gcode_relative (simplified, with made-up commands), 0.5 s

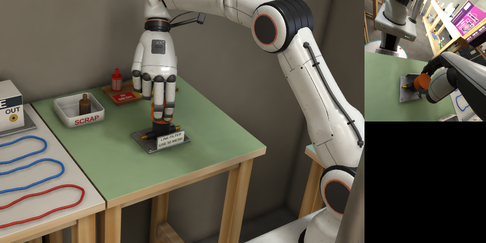R 597 122 97, -1 0 -100, -86 51 0, 48, tips 20 31 176, 34 101 179, 9 100 178, -15 61 79, -31 60 72. Camera -466 824 873, 68 -49 -54, -54 -84 8

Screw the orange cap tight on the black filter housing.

G91 G1 X-0.6 Y-0.3 Z-1.3 A-0.1 B0.0 C8.8 S52.4
M100 (thumb) -4.5 -39.5 11.1
M100 (index) 2.5 24.1 5.6
M100 (middle) 0.8 20.7 7.0
